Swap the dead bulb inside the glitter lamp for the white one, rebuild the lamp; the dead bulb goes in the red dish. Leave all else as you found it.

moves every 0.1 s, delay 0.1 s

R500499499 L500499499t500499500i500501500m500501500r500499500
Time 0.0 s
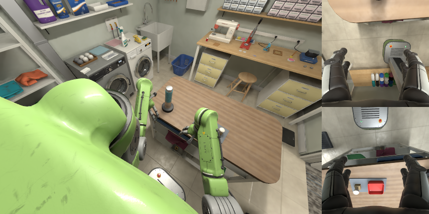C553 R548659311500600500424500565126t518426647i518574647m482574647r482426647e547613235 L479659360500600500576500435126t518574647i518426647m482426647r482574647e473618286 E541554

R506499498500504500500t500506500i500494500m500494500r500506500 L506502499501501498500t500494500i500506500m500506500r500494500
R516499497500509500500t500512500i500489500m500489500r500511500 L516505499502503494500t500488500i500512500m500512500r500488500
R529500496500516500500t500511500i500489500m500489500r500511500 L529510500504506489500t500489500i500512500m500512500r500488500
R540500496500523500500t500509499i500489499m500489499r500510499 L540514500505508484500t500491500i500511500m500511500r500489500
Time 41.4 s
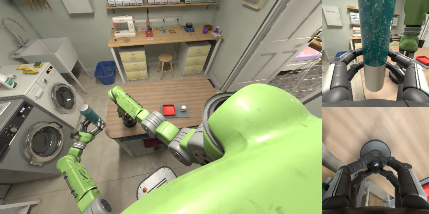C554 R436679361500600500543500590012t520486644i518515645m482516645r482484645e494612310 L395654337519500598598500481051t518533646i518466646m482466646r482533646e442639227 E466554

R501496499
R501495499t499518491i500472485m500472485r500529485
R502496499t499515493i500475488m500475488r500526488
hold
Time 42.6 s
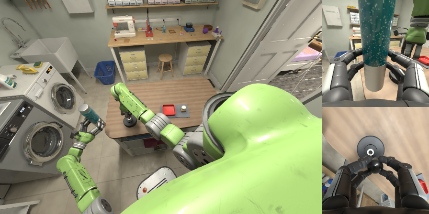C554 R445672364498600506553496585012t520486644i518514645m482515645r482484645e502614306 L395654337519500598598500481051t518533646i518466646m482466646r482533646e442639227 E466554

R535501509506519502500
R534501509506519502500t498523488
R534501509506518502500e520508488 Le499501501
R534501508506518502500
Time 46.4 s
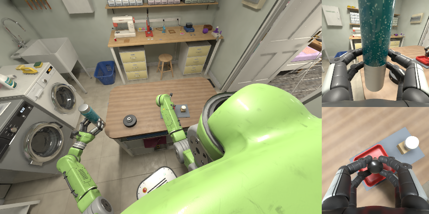C554 R519685387522587545590500456012t520486645i518515645m482516645r482483645e531633286 L395654338519500598598500481051t518533646i518466646m482466646r482533646e441640227 E466554

R501512498
R501509498
R501505499
R501501499
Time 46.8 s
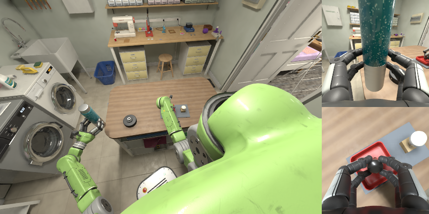C554 R519690387522587544590500456012t520486645i518515645m482516645r482483645e531634286 L395654338519500598598500481051t518533646i518466646m482466646r482533646e441640227 E466554

hold
hold
Rt499512495i500481491m500480491r500520491 Lr500460484
R500498499t500504499i500493498m500493498r500507498
Rt500499500i500501500m500501500r500500501
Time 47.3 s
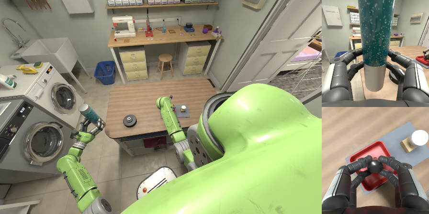C554 R519690387521587545590500456013t520486645i518515645m482516645r482483646e531634286 L395654338519500598598500481051t518533646i518466646m482466646r482533646e441640227 E466554

Ri500501500m500501500r500499500
R501499499t500499500i500501500m500502500
Rt500498499i500502499r500498499
Rt499494500i500506500m500506500r500494500
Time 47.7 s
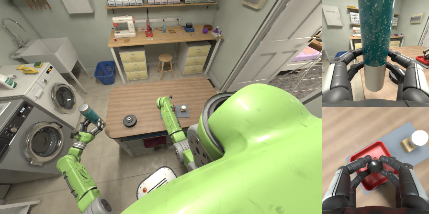C554 R519690387521587545590500456018t520483645i518518645m482519646r482480646e531634286 L395654338519500598598500481051t518533646i518466646m482466646r482533646e441640227 E466554

R501498499t498485500i500514500m500514500r500487500
R501489499498497500500t498485501i500515501m500514500r500487500
R502479499495494501500t499491501i500509501m500509500r500492500
R505471500492491501500t500497501m500503501
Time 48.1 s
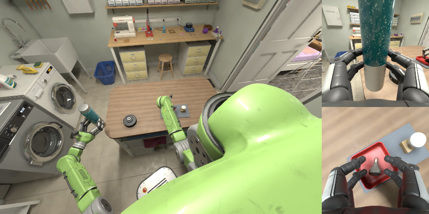C554 R519685387519588543592499460047t518468646i518531646m482532646r482468646e531633286 L395654338519500598598500481051t518533646i518466646m482466646r482533646e442640227 E466554

R509469501490489502500r500500501
R516475502489487502500
R522484502488487502500
R529493502488487502500
